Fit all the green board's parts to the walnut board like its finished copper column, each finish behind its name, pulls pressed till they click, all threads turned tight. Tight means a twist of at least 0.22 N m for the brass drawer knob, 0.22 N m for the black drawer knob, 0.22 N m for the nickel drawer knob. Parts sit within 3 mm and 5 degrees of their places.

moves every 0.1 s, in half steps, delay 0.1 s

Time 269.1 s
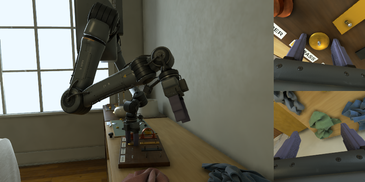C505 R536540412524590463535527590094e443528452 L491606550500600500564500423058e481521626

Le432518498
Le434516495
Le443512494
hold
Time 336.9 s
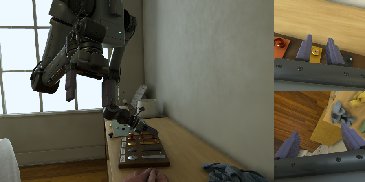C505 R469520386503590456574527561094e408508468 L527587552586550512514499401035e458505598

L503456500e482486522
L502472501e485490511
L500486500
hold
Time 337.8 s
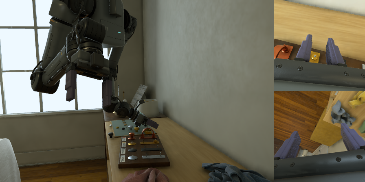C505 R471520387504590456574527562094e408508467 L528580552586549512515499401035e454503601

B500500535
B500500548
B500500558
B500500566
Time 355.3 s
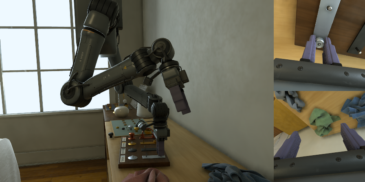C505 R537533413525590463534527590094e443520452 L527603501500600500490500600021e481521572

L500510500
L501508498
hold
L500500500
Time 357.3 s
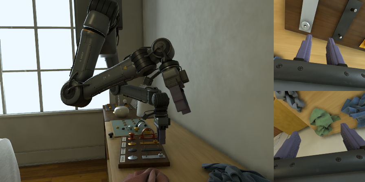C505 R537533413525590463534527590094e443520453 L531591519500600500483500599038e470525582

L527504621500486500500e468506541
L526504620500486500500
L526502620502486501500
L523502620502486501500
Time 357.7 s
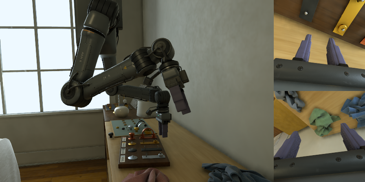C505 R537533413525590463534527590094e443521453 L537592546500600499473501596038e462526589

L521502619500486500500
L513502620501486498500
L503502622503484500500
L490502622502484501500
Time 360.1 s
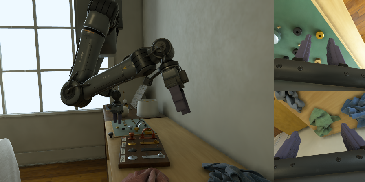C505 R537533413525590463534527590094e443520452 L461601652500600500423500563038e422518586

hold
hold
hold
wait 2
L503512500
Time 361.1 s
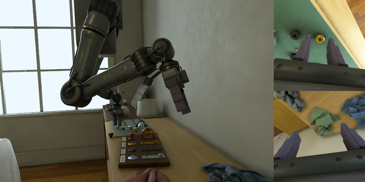C505 R537533413525590463534527590094e443520452 L462606652499600499423500563038e420517588

L500518500
L500510500
hold
L500500500
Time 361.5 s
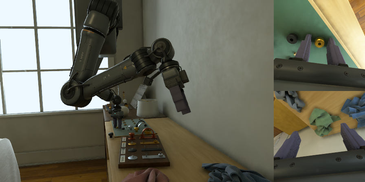C505 R537533413525590463534527590094e443520452 L461609652499600500423500563038e420517589

L500500500500500500462
hold
hold
hold
hold
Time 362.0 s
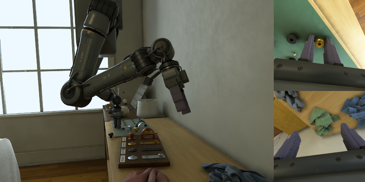C505 R537533413525590463534527590094e443520452 L461609652499600500423500563021e420517589

hold
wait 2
L503480500
L508460496
L526444485500506500500
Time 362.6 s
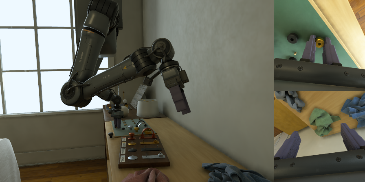C505 R537533413525590463534527590094e443520452 L462606651500600500423500563021e421518587

L546436473500514500500
L573450459500524500500
L596472447499532502500
L605484442499534502500e551516485
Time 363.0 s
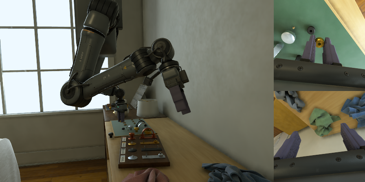C505 R537533413525590463534527590094e443520452 L475594644500600500432500573021e430521583

L605488439500534500500e551512470
L600488435498534499500e540508473
L597486430500534500500e525506495
L588486422500536500500e515504507
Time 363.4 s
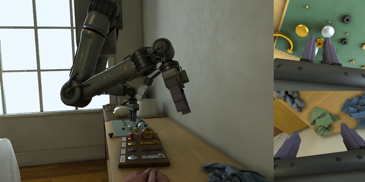C505 R537533413525590463534528590094e443520452 L498591630500600500454500589021e438523579

L575486412500538500500
L560486399498540499500
L545486392498540499500
L523486387500538500500
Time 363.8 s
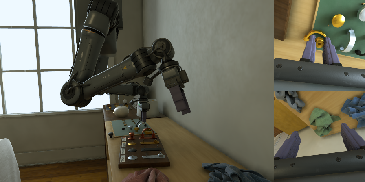C505 R537533413525590463534527590094e443520452 L513588609500600500482500598021e439523580

L509486383500538500500
L493488383497536500500
L484488381497534500500
L479488381499532502500
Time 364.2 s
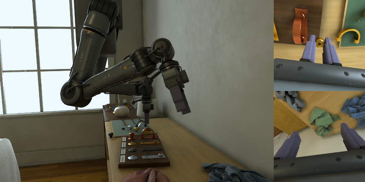C505 R537533413525590463534527590094e443520452 L514585583500600501511499599021e434522584

L477490383500532500500
L481506388498534499500
L484526404497532500500
L489546434499520502500
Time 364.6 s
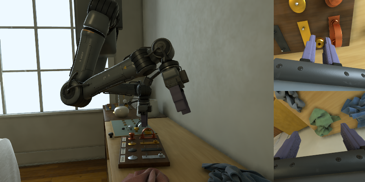C505 R537533413525590463534527590094e443520452 L509585558500600501536499593021e438524594

L494558464
L498552490
L499536502
L502518501
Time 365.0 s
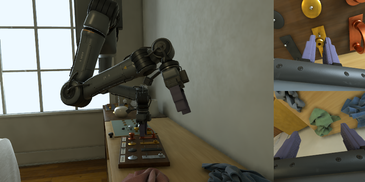C505 R537533413525590463534527590094e443520452 L508596551500600501541499591021e451523608

L503506500
hold
hold
hold
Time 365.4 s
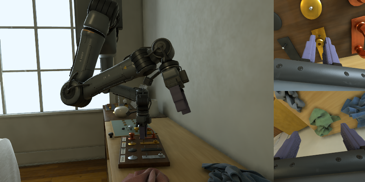C505 R537533413525590463534527590094e443520452 L508597551500600501541500591021e451523609

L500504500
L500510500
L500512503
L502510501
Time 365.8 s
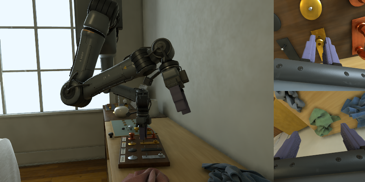C505 R537533413525590463534527590094e443520452 L508599551500600501541499591021e453523610

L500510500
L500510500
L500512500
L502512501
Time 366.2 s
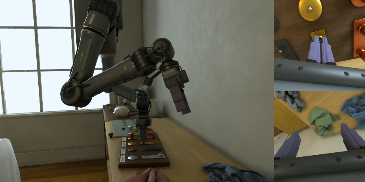C505 R537533413525590463534527590094e443520452 L508602551499600501541500591006e455523612

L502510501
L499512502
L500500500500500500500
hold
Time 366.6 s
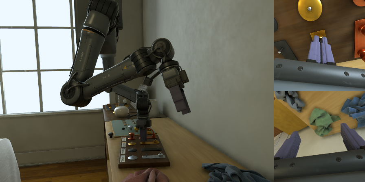C505 R537533413525590463534527590094e443520452 L508602551500600500541500591006e455522613

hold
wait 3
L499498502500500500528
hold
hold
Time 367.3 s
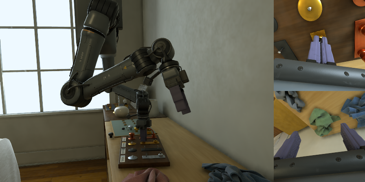C505 R537533413525590463534527590094e443520452 L508602551500600500541500591006e455522613

hold
hold
hold
hold
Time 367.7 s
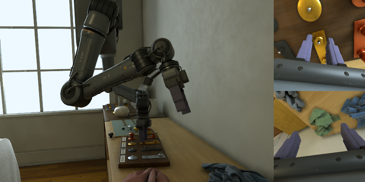C505 R537533413525590463534527590094e443520452 L508602551500600500541500591034e455522613

hold
L500480500
L503458503
L510438513
L519426534500498500504
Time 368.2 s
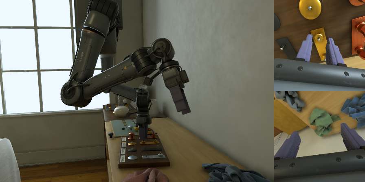C505 R537533413525590463534527590094e443520452 L509595552500600500541500591034e447524604

L531440567502488501500e427498381
L542464594502480501500
L547486609502480501500
L553500611503480500500
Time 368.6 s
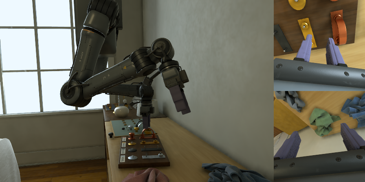C505 R537533413525590463534527590094e443520453 L516584568499600499532501595038e438523582

L552506610503480500500
L549508613501480498500
L537508616501478498500
L520508620501476498500
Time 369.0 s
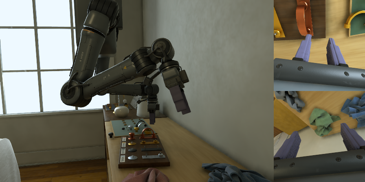C505 R537533413525590463534527590094e443520452 L526586592499600499517501599038e448525580

L493510616501474498500
L466510610501472498500
L437510598500474500500
L417508582500476500500e479498491
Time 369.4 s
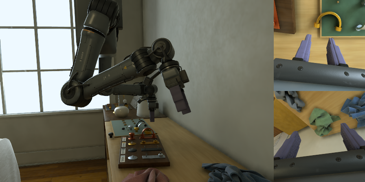C505 R537533413525590463534527590094e443520453 L522588617500600499497501600038e449525580

L402508565503478500500e466494488
L395508556503480500500e460492480
L390510549500480500500e466490472
L391508547500480500500
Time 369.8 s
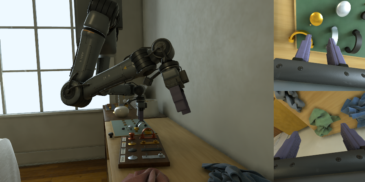C505 R537533413525590463534527590094e443520452 L500590631500600500480500598038e442524576

L395510546500482500500
L404514540500482500500
L428528531502486501500
L453542519502492501500
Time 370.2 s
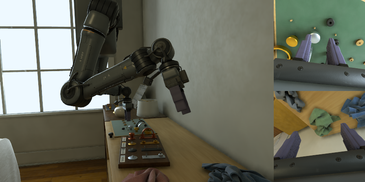C505 R537533413525590463534527590094e443520452 L478593641501600499466501594038e434521576

L474542510
L493532502
L501516498
hold
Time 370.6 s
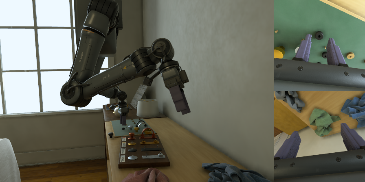C505 R537533413525590463534527590094e443520452 L473601643500600500464500593038e425519580

hold
hold
L502512501
L502522501
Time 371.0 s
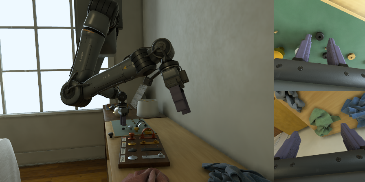C505 R537533413525590463534527590094e443520452 L473602642500600500464500593038e424519581

L500526500
L500526500
L500522500
L500516500
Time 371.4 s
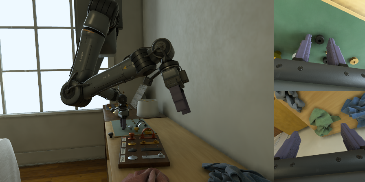C505 R537533413525590463534527590094e443520452 L473608643500600500465500594038e422518584

L498508499
hold
L500500500
L500500503500500500462
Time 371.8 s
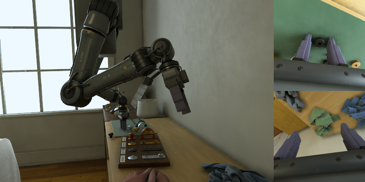C505 R537533413525590463534527590094e443520452 L473609642500600500465500593038e422518584

hold
L500500500
hold
hold
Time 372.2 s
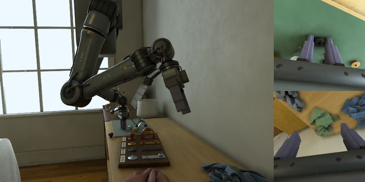C505 R537533413525590463534527590094e443520452 L473609643500600500465500593021e422518584

hold
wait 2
L503482500
L508460496500502500500
L527444483500510500500
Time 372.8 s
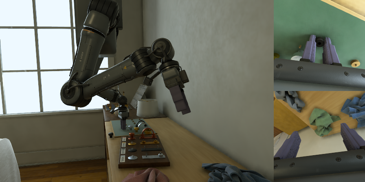C505 R537533413525590463534527590094e443520452 L474606643500600500465500594021e423518582

L550438471499518502500
L577456457499528502500
L599480447500538500500
L605492442500542500500
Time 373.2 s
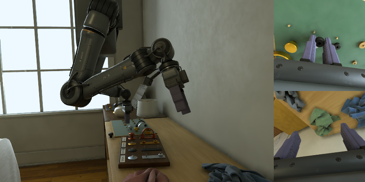C505 R537533413525590463534527590094e443520452 L487596635500600500481500598021e430521579

L605494439500542500500
L606496437498542499500
L603496435498542499500
L595494428500542500500
